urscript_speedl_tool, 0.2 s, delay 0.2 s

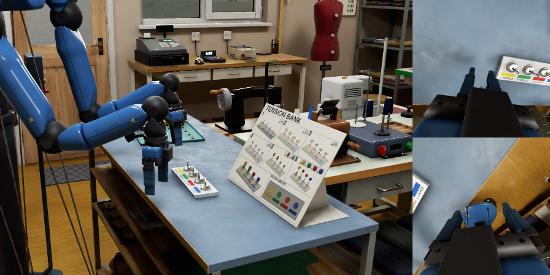R -139 549 1342, 0 100 0, -27 0 -96, 94. L -104 558 1788, 12 99 -2, 34 -6 -94, 30. Base. Camera 652, 0 29 96, 100 -1 0

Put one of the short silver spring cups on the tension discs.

speedl(in_tool([0.000, 0.000, 0.000, 0.00, 0.00, 0.00]), a=5) # right
rq_move(0) # right
speedl(in_tool([-0.025, -0.265, 0.004, 0.08, 0.01, -0.01]), a=5) # left
rq_move(174) # left
set_base([0.000, 0.000, 0.00])
